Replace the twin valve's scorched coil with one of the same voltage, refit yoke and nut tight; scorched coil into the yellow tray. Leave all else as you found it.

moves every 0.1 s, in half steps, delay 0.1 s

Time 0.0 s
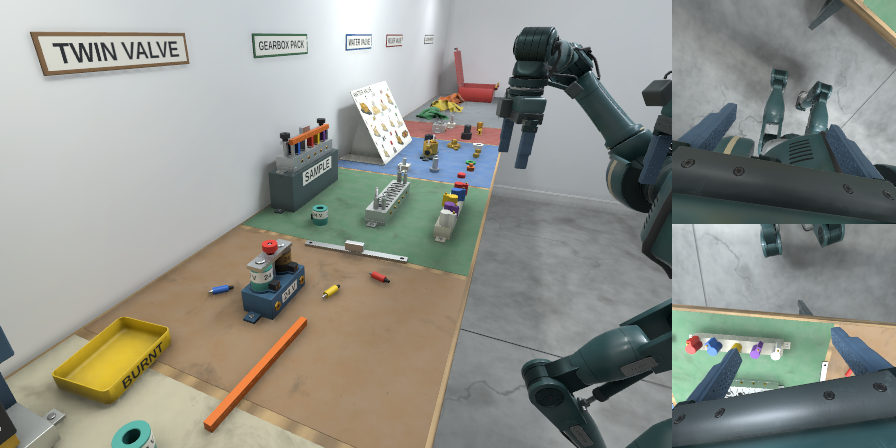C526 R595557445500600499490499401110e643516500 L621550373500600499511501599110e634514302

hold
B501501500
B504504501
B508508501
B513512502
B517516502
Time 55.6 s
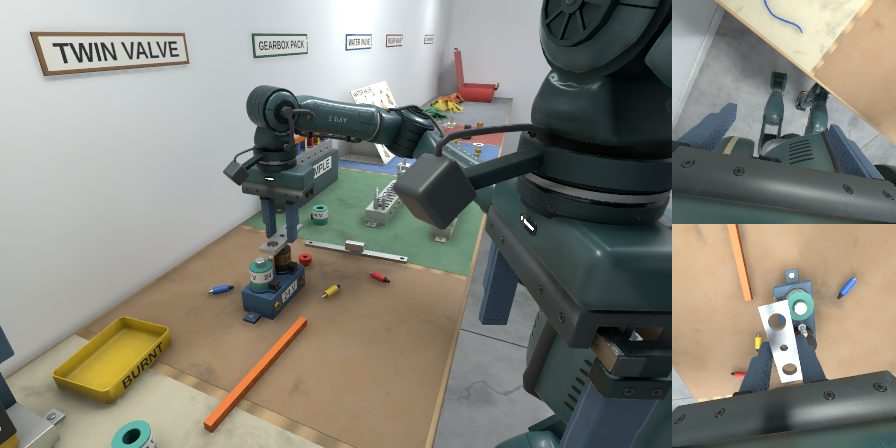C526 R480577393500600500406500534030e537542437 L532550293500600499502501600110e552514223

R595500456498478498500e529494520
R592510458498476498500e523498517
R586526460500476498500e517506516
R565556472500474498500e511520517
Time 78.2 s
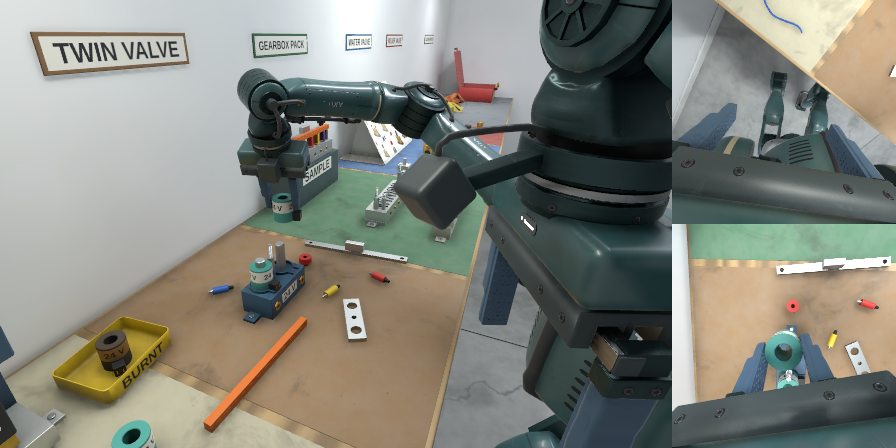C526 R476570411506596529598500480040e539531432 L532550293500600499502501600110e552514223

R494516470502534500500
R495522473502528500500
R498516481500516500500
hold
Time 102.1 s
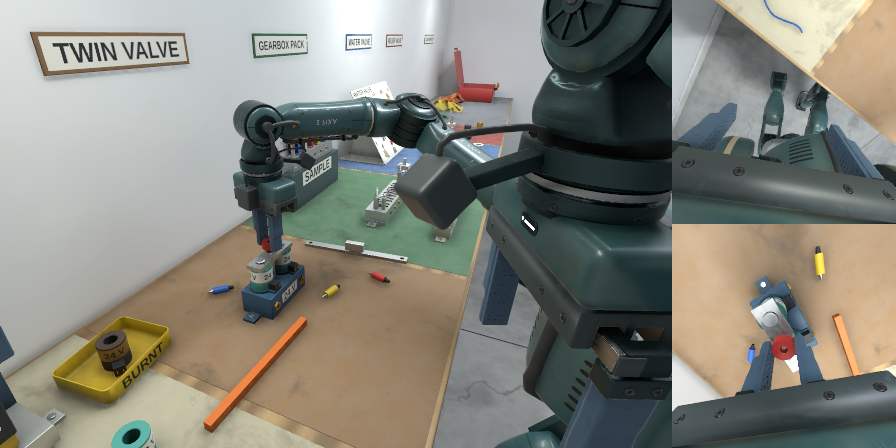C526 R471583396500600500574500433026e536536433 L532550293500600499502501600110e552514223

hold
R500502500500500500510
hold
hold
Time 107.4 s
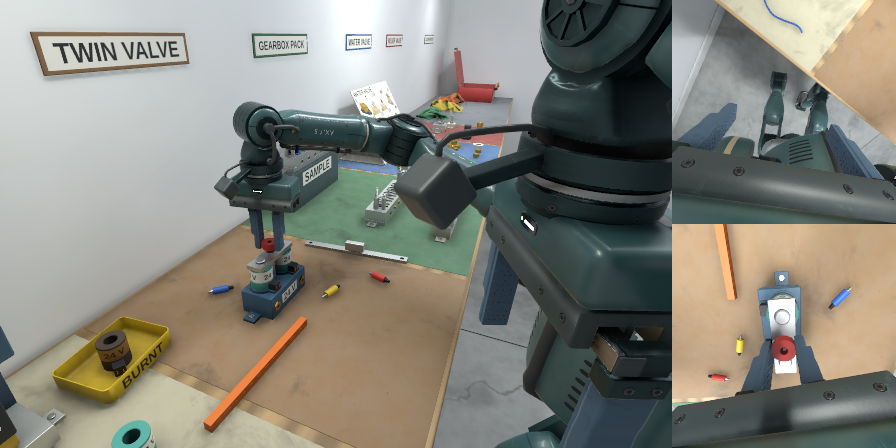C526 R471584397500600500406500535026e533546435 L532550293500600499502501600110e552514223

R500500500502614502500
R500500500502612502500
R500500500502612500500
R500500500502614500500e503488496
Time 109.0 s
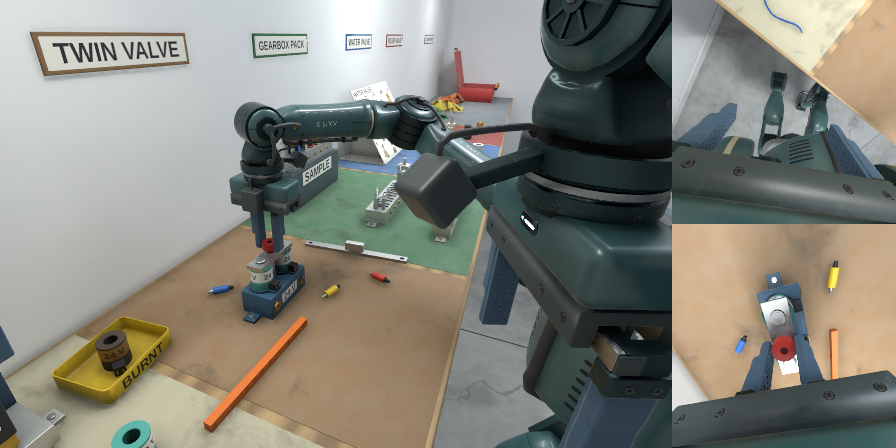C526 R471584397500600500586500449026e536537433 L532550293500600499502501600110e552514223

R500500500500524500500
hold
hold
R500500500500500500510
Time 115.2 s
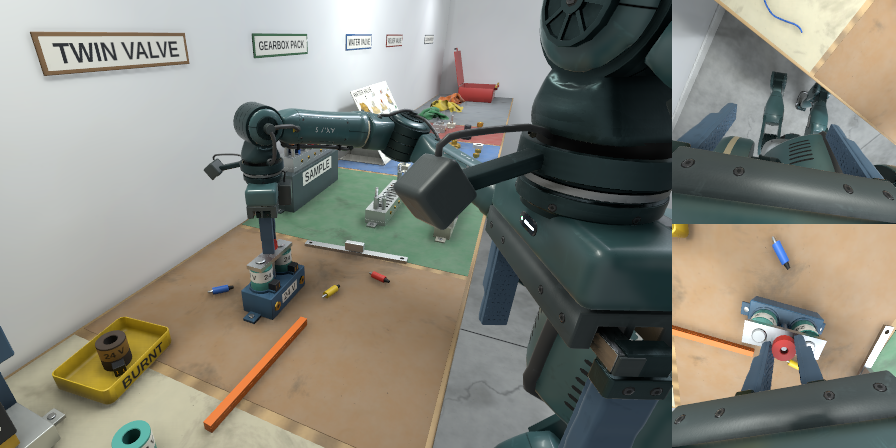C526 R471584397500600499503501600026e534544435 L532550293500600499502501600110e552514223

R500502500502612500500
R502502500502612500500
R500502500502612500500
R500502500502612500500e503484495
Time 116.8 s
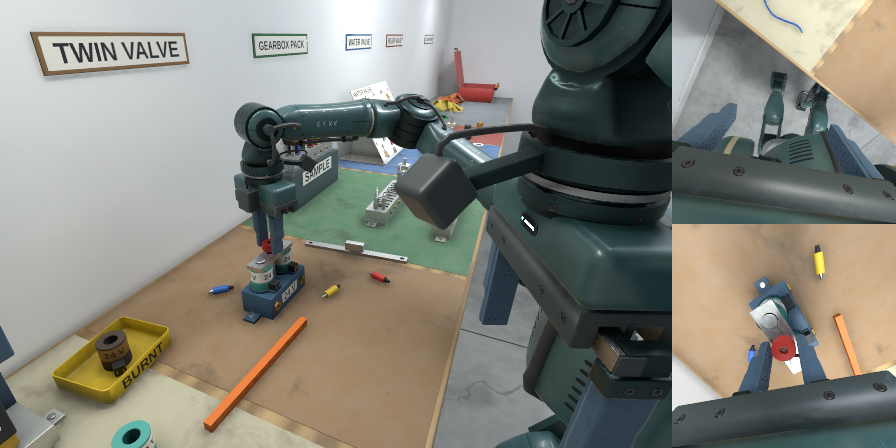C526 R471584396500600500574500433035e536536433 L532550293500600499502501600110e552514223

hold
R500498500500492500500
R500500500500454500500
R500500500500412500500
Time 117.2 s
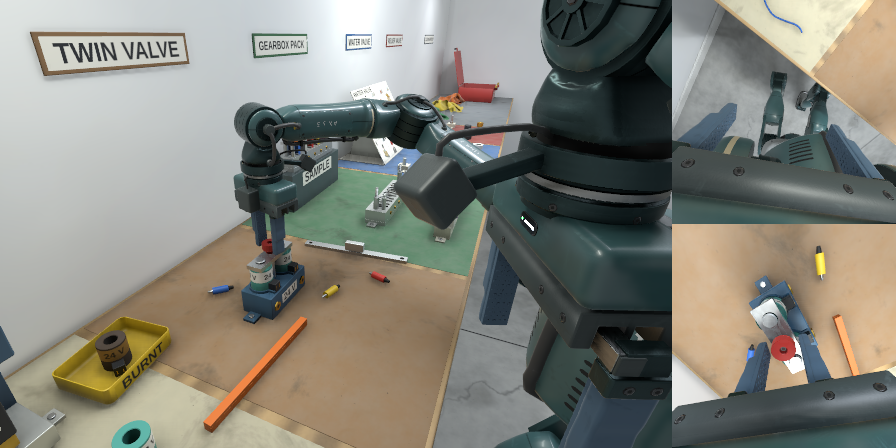C526 R471584396500600500578500438036e536536433 L532550293500600499502501600110e552514223

R500500500500392498500
R500500500500388498500
R500500500500388500500
R500500500498388500500
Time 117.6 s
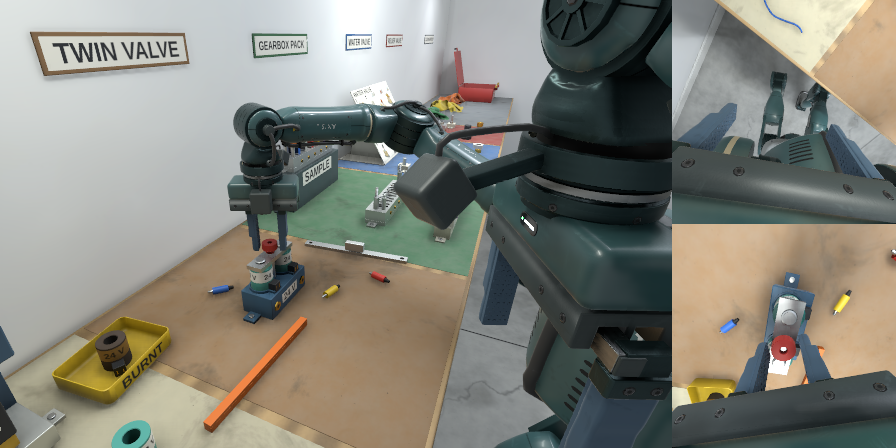C526 R471584396500600500599500511036e535539434 L532550292500600499502501600110e552514223

R500500500500388500500e498506502
R500500500500388500500
R500500500500388500500
R500502500500388498500
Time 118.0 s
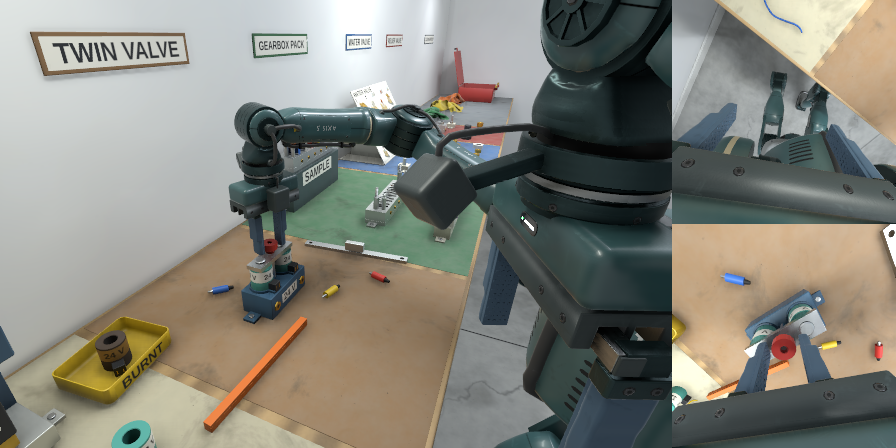C526 R471584396500600500559500580036e535541435 L532550292500600499502501600110e552514223

R498500500500388498500
R500500500498386498500e496506499
R500500500498388500500
R500500500498388500500
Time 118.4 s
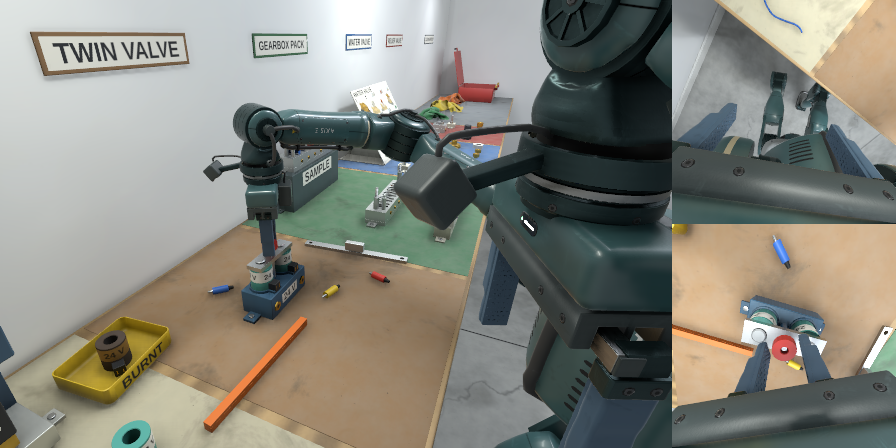C526 R471584397500600500481500598036e534544435 L532550292500600499502501600110e552514223

R500500500500388500500
R500500500500388500500
R500500500500388500500e496504499
R500500500500388498500
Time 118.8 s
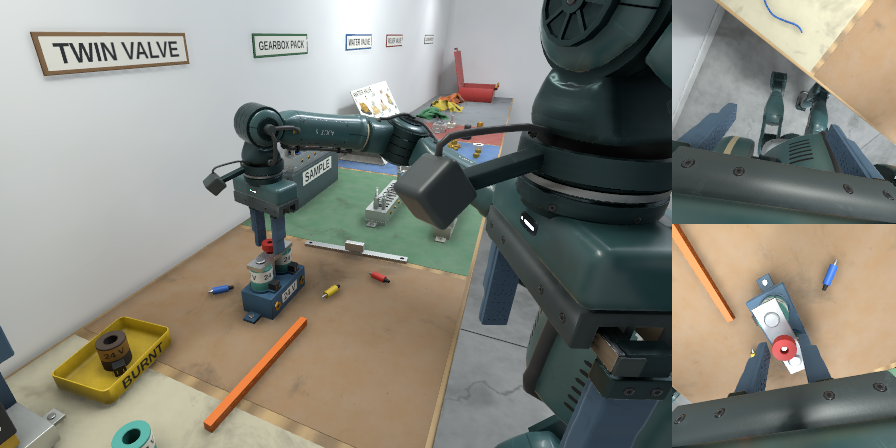C526 R471584397500600500415500553036e533546435 L532550293500600499502501600110e552514223

R500500498500388498500
R500502498498388500500
R500500500498388500500
R500500502500388498500e500502500
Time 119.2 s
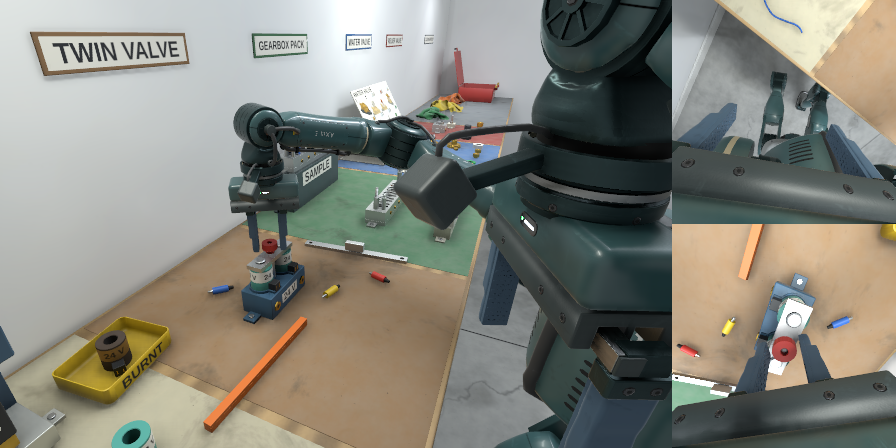C526 R471584396500600500404500474036e533548435 L532550292500600499502501600110e552514223

R500500500500386498500
R500500498500388500500
R500500500498388500500
R500500500498388498500
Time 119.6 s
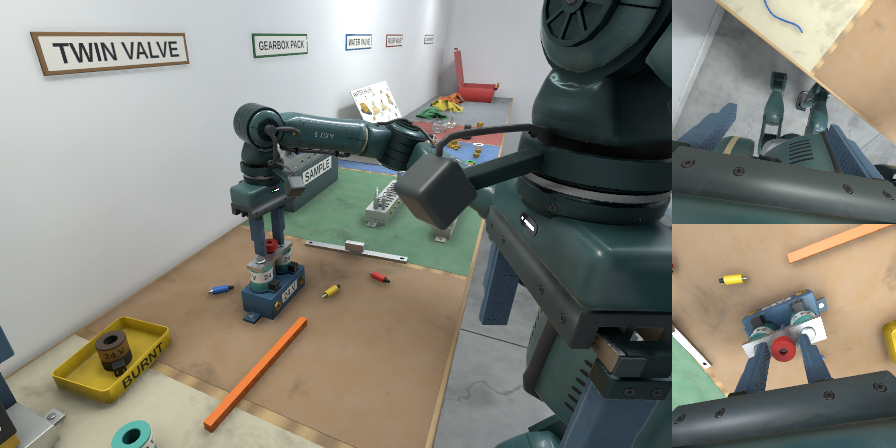C526 R471584396500600500454500411036e532549435 L532550293500600499502501600110e552514223

R500500500500388498500
R500500500500394500481e500500500
R500500500500430500500
R500500500500470500500
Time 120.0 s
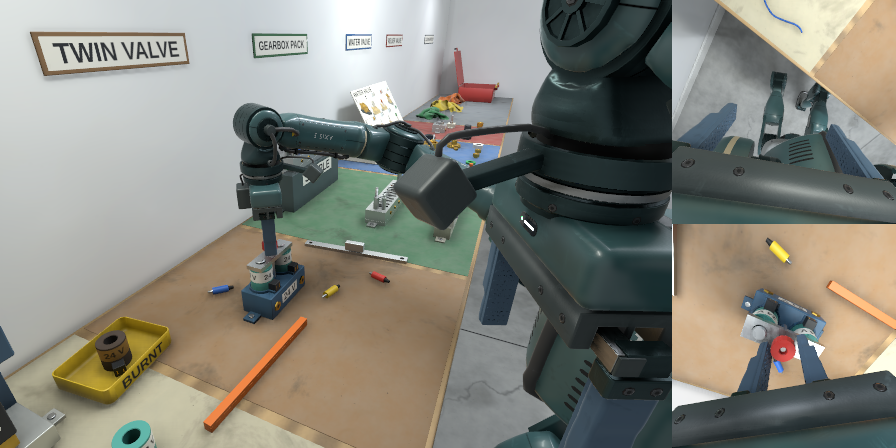C526 R471584397500600500529500404028e532550435 L532550293500600499502501600110e552514223

R500500498500492500500
hold
hold
R500500498500546500500
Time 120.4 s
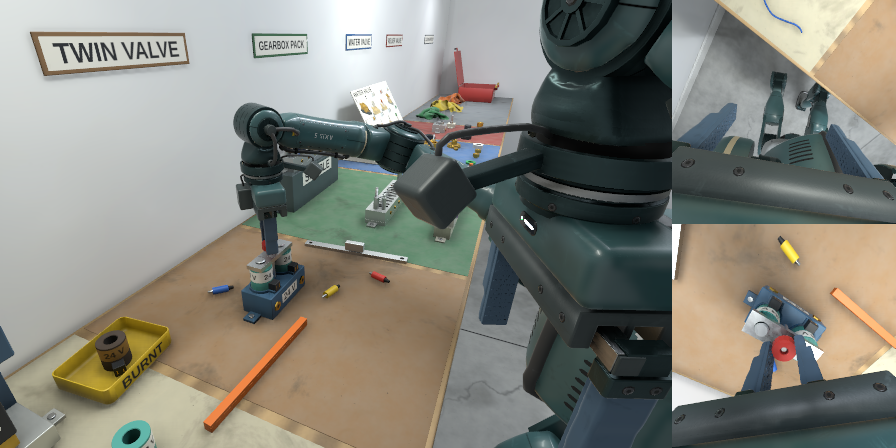C526 R471584397500600500536500407026e532550435 L532550293500600499502501600110e552514223

R500500498500592500500
R500500498500612502500
R500500498500612502500
R500500498502612500500e502488498
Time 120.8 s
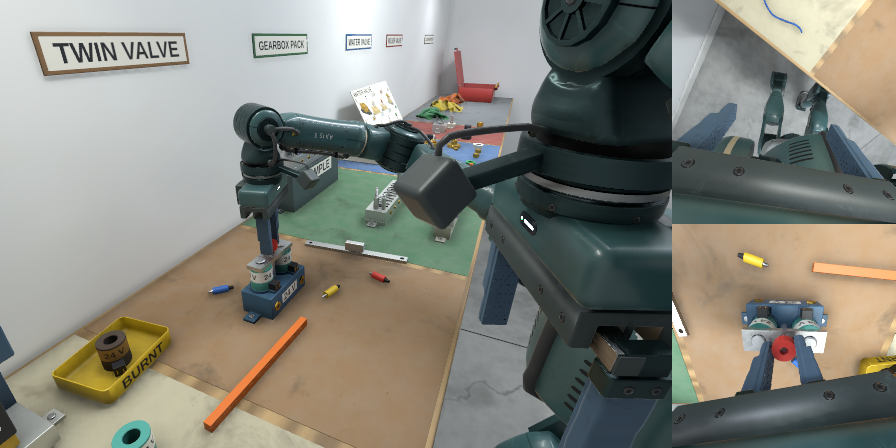C526 R471584397500600500473500404026e532550436 L532550293500600499502501600110e552514223

R500500498502612500500
R500500500502612500500
R500500500502612500500
R500500500502614500500
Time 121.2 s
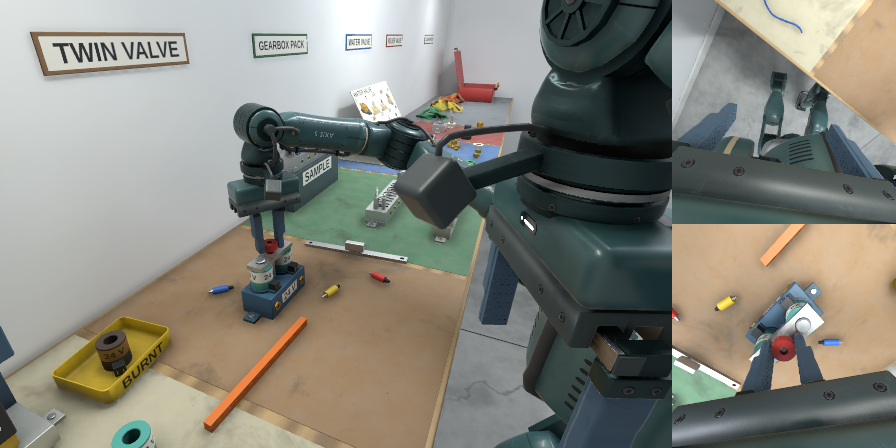C526 R471584397500600499411500454026e532548436 L532550293500600499502501600110e552514223

R500500500502614500500e506486499
R500500500502612500500
R500500500502614500500
R500500500502612500500
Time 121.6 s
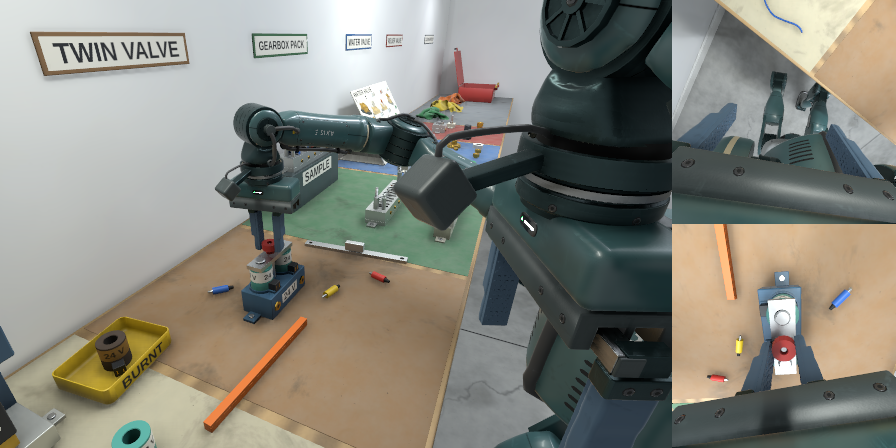C526 R471584396500600499406500535026e533546435 L532550292500600499502501600110e552514223

R500500500502612500500
R502500500502614500500e504488499
R502500500502614500500
R502500500502612500500
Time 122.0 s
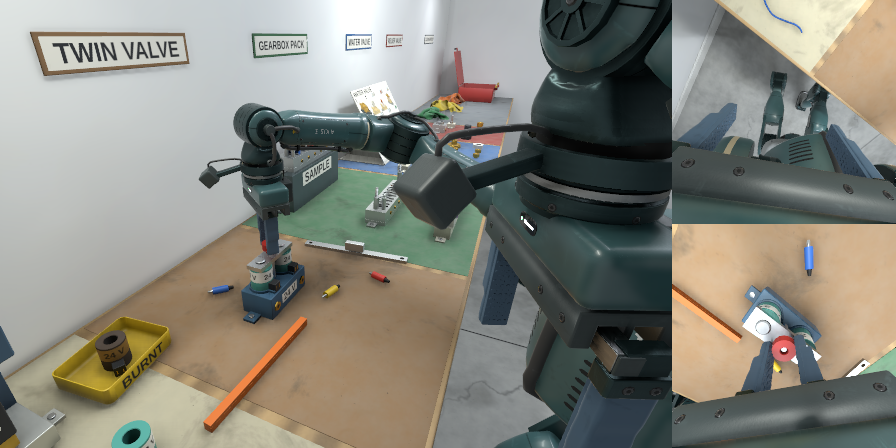C526 R471584397500600499463501593026e534545435 L532550293500600499502501600110e552514223

R502500500502612500500
R502500500502614500500e503486496
R502500498502612500500
R502500498502612500500
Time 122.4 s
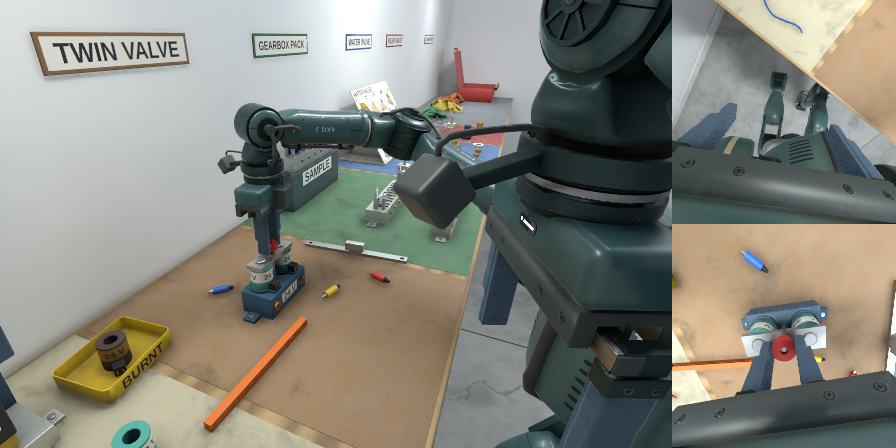C526 R471584397500600499543501590026e534543435 L532550293500600499502501600110e552514223

R502500498502612498500
R502500498502612498500
R502500498502614498500e504482493
R502500498502614498500
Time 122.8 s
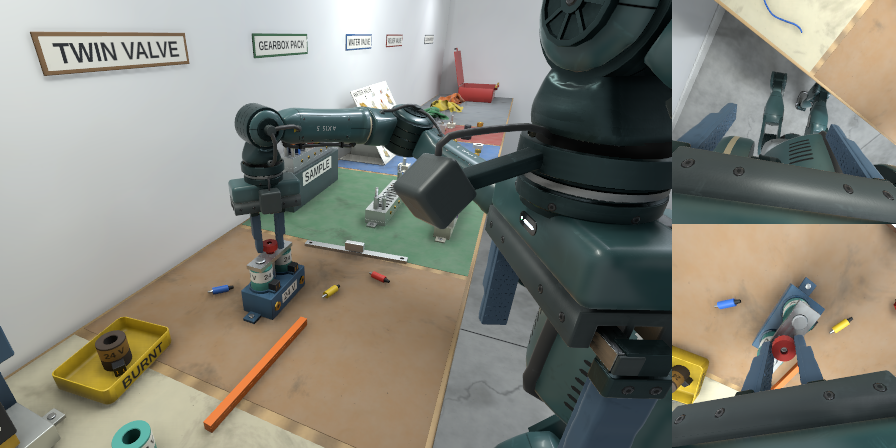C526 R471584397499600500595501530026e535541435 L532550293500600499502501600110e552514223

R500500498502612500500
R500500498500612500500
R500500500500606500500
R500500500500566500500
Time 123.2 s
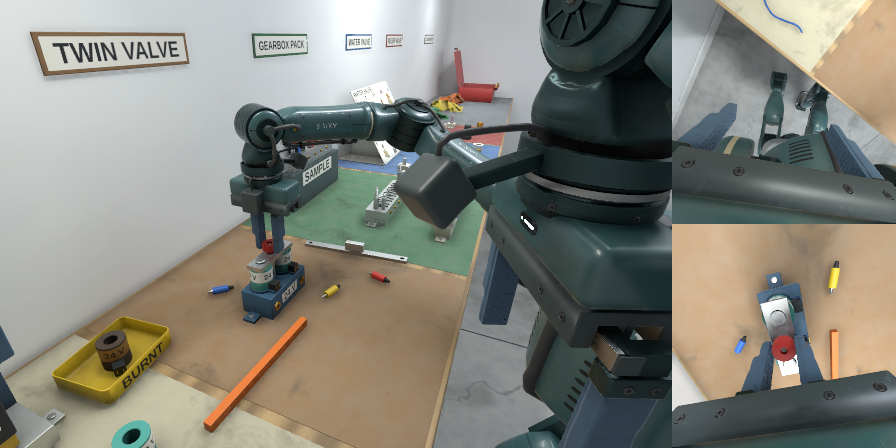C526 R471584397500600500586500450026e536538434 L532550293500600499502501600110e552514223

R500500500500524500500
hold
hold
R500500500500500500510
hold
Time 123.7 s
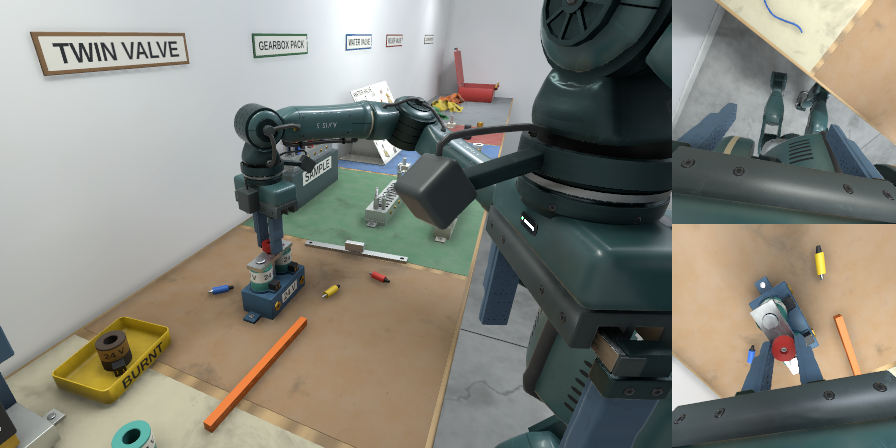C526 R471584397500600500575500434026e536537433 L532550293500600499502501600110e552514223

hold
hold
R500500500500492500500
R500500500500454500500
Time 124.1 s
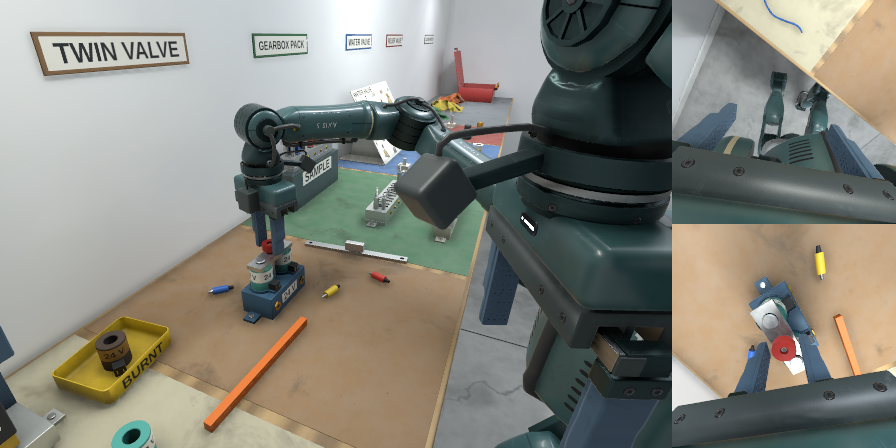C526 R471584397500600500575500434036e536537433 L532550293500600499502501600110e552514223

R500500500500414500500e498504502
R500500500500394500500
R500500500500388500500
R500502500500388498500
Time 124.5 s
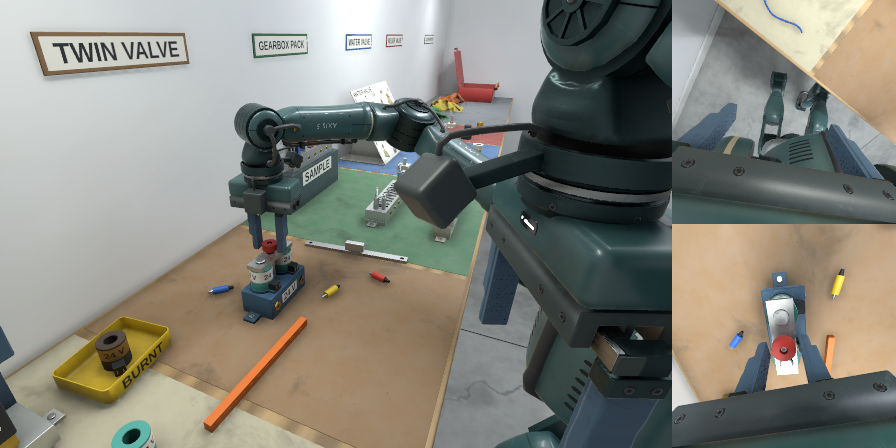C526 R471584396500600500598500480036e536538434 L532550293500600499502501600110e552514223

R500500500500388498500
R500500500500388500500
R500500500498388500500e500506502
R500500500500386498500
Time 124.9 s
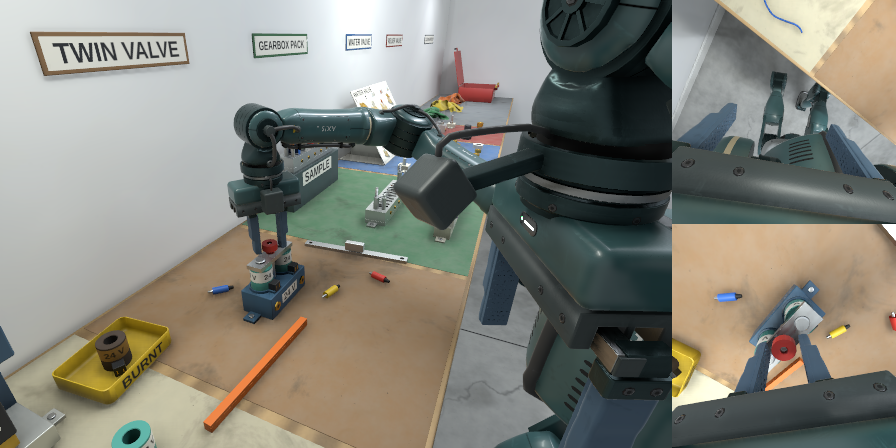C526 R471584396500600500581500558036e535542435 L532550292500600499502501600110e552514223

R498498500500388500500
R500500498500388500500
R502502500498388498500
R500500500498388498500
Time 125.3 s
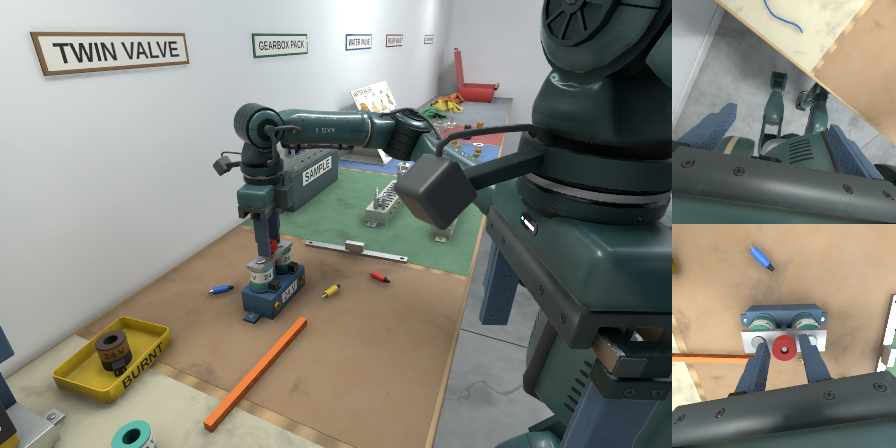C526 R471584396500600500501500600036e534544435 L532550293500600499502501600110e552514223

R498500500500388500500e500504502
R500500500500388500500
R500500500500388500500
R500500500498388500500
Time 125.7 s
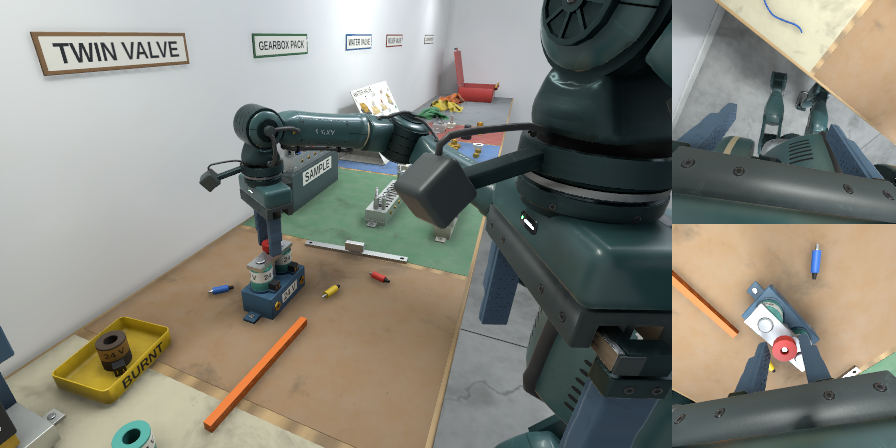C526 R471584396500600500435500576036e533545435 L532550293500600499502501600110e552514223

R500500500498386498500
R500500500500388498500
R500500498500388500500e500502500
R500502500500388500500
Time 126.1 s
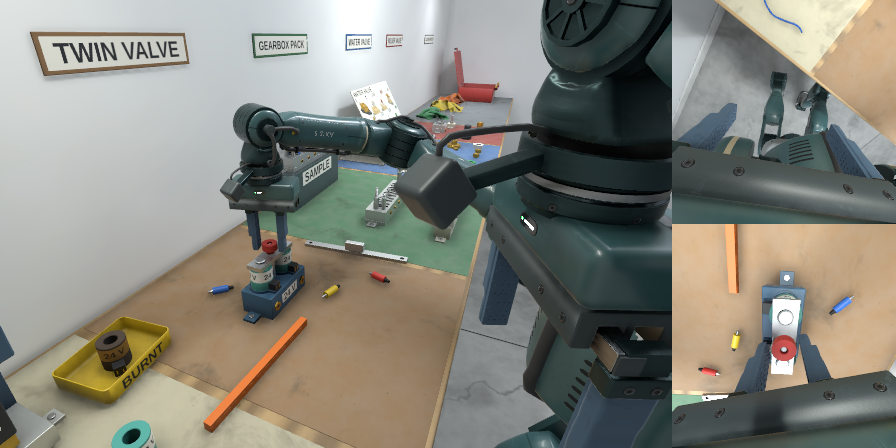C526 R471584397500600500400500504036e533548435 L532550293500600499502501600110e552514223

R500500500500388500500
R500500500500388498500
R500500500498388498500
R500500500498388498500
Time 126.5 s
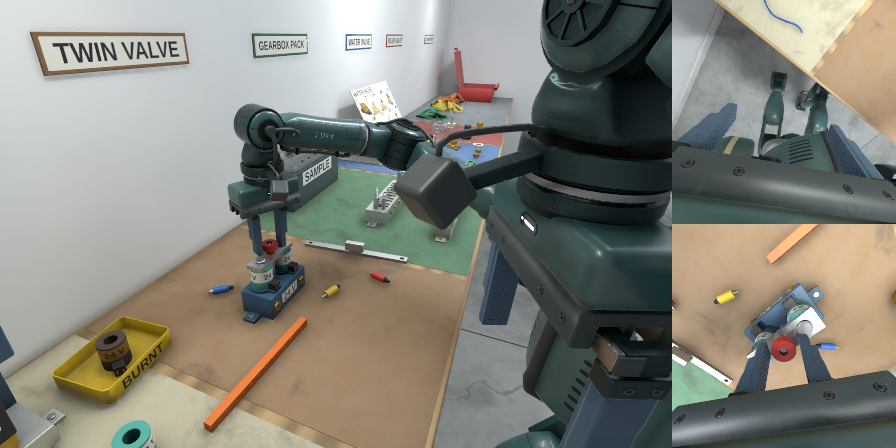C526 R471584396500600500430500429036e532549435 L532550293500600499502501600110e552514223

R500500500500388500500e498502500
R500500500500388500500
R500500500500394500481
R500500500500430500500
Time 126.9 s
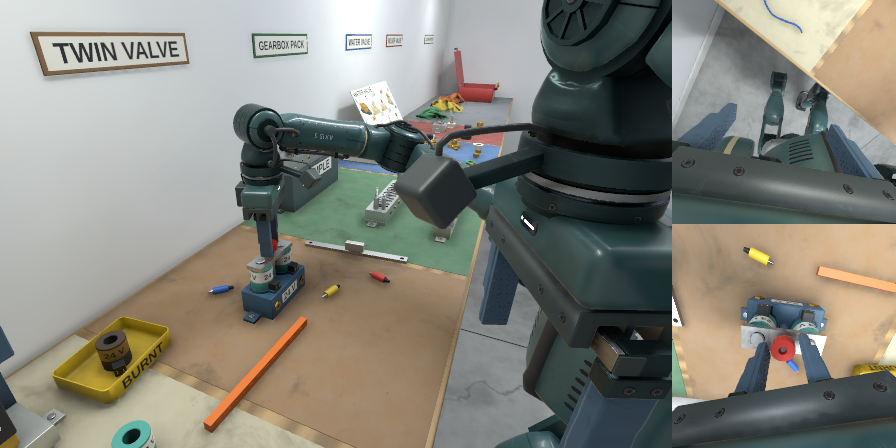C526 R471584396500600500504500400036e532550435 L532550293500600499502501600110e552514223

R500500500500470500500
R500500498
R500500498500498500500
hold
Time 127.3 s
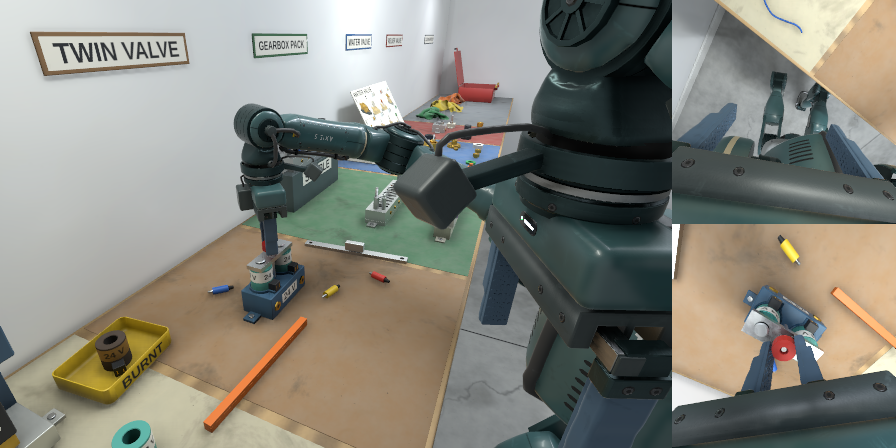C526 R471584397500600500536501407026e532551436 L532550293500600499502501600110e552514223

hold
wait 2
R500500498500544500500
R500500498500588500500e502490498
R500500498500608500500
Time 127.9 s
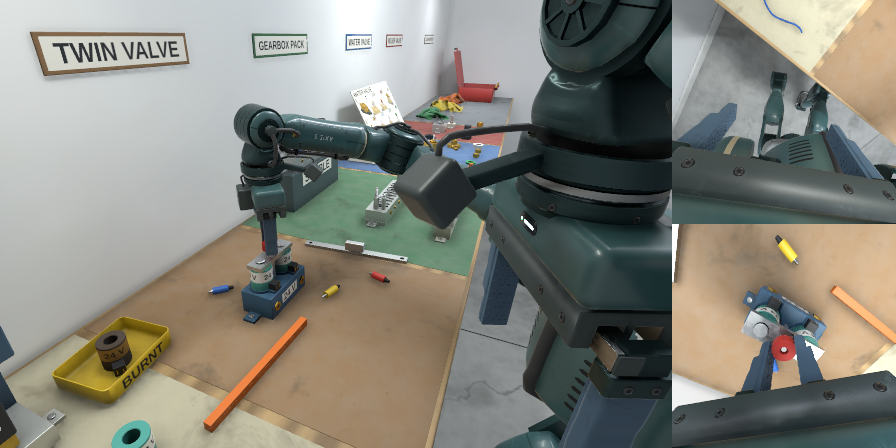C526 R471584397500600500525500403026e532551436 L532550293500600499502501600110e552514223

R500500498500610500500
R500500498500610500500
R500500498500610502500
R500500498502608502500e506488501
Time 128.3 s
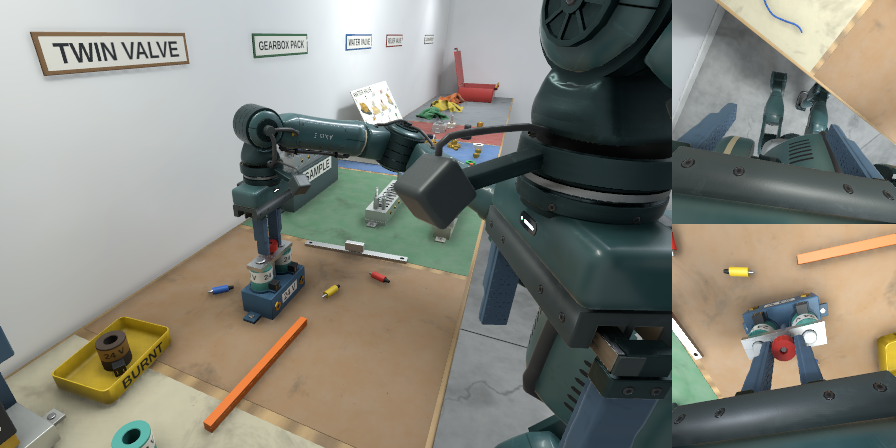C526 R471584397500600500448500414026e532549435 L532550293500600499502501600110e552514223

R500500498502608500500
R500500498500608500500
R500500498500608500500
R500500498502610500500
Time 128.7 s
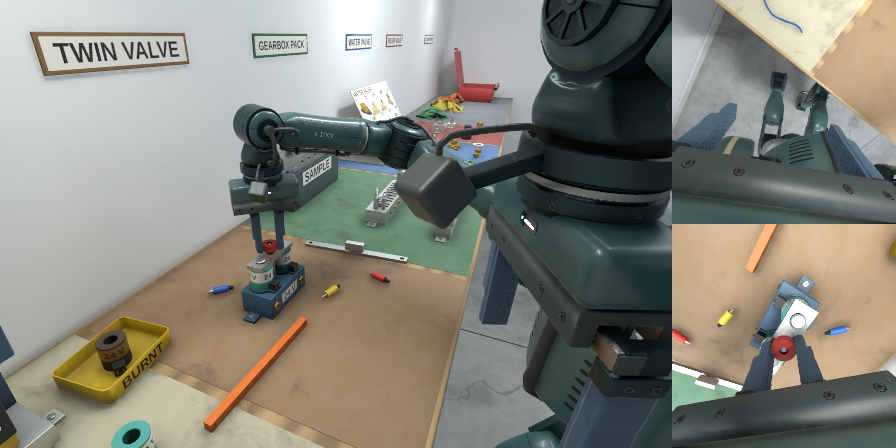C526 R471585397500600500403500477026e533548435 L532550293500600499502501600110e552514223

R500500498502610500500e504488499
R500500498502608502500
R500500498502608502500
R500500498502608502500
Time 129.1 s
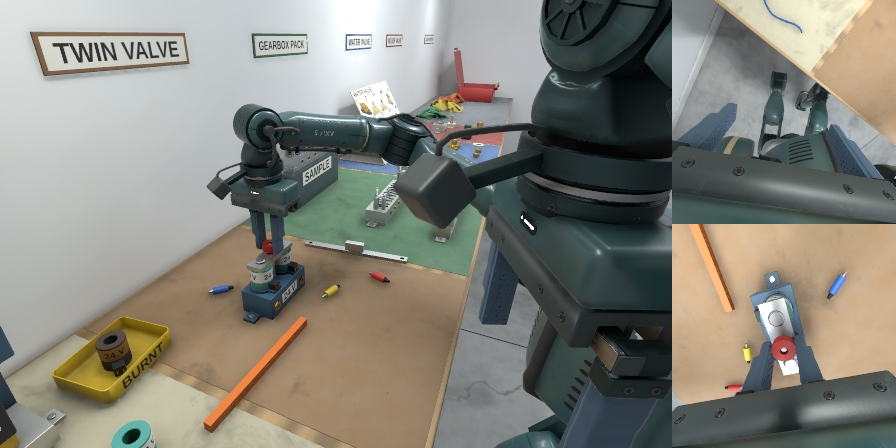C526 R471585397500600500416500554026e533546435 L532550293500600499502501600110e552514223

R500500498502608502500
R500500500502610502500e504488499
R500500500502610500500
R500500500502608500500
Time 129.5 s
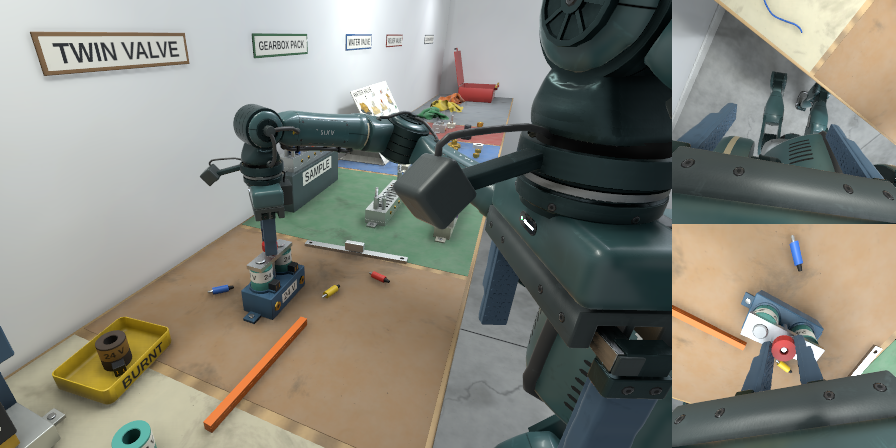C526 R471585397500600499480501598026e534544435 L532550293500600499502501600110e552514223

R500500500502608500500
R500500500502610500500e505486497
R500500500502610500500
R500500500504610501500
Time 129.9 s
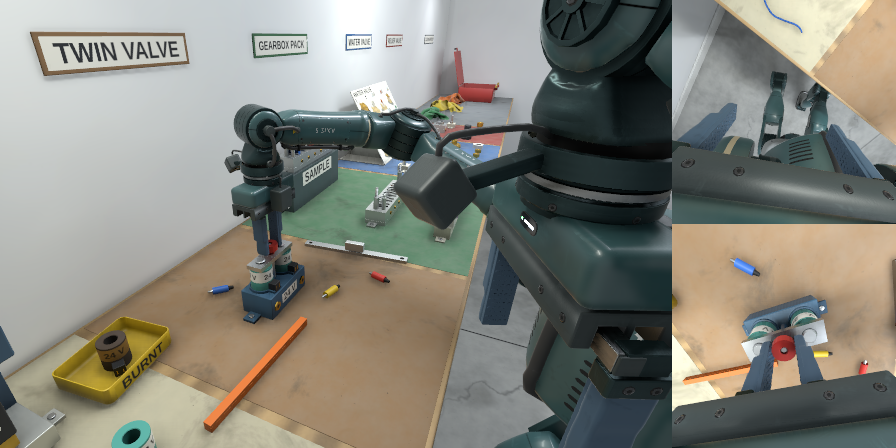C526 R471585397500600499556501583026e534542435 L532550293500600499502501600110e552514223

R500500500504608501500
R500500500502608500500
R500500500500608500500e503484495
R500500500502610500500
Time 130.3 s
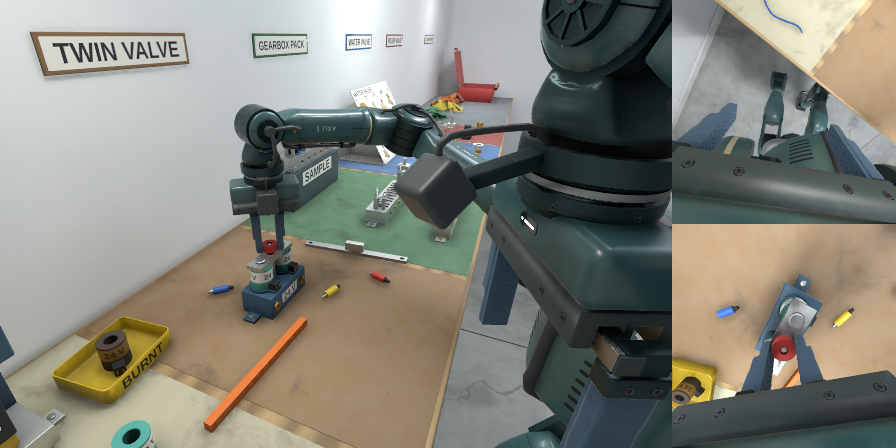C526 R471585397500600500599500517026e535541434 L532550293500600499502501600110e552514223

R500500500502602500500
R500500500500564500500
R500500500500524500500
hold
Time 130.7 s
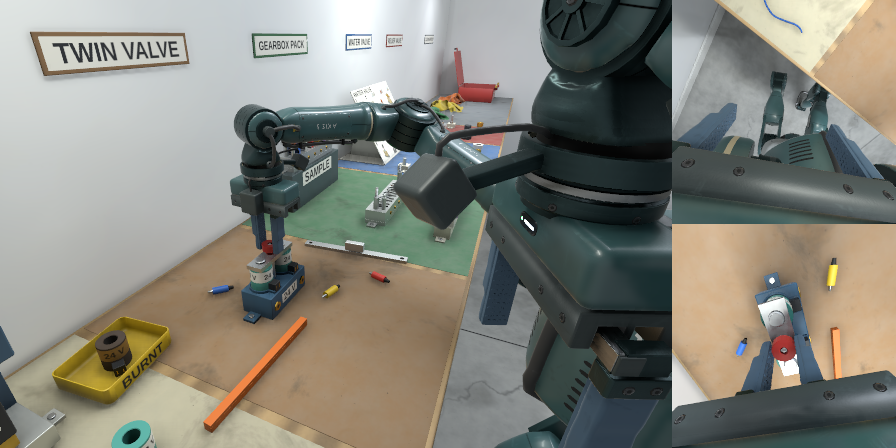C526 R471585396500600500588500452026e536538434 L532550293500600499502501600110e552514223

hold
R500500500500500500510
hold
hold
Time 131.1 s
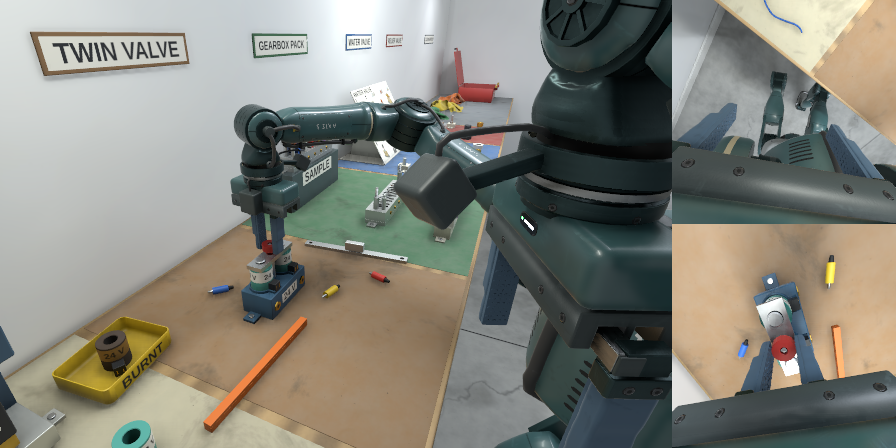C526 R471585396500600500587500450031e536538434 L532550293500600499502501600110e552514223

hold
R500500500500492500500
R500500500500454500500
R500500500500414500500
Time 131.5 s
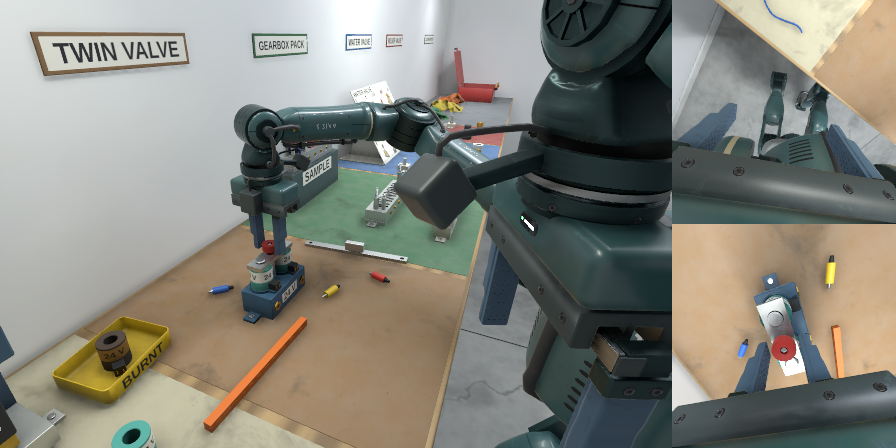C526 R471585396500600500590500455036e536538434 L532550293500600499502501600110e552514223

R500500500500394500500
R500500500500390498500
R500500500500388498500e498506502
R500500500500388500500
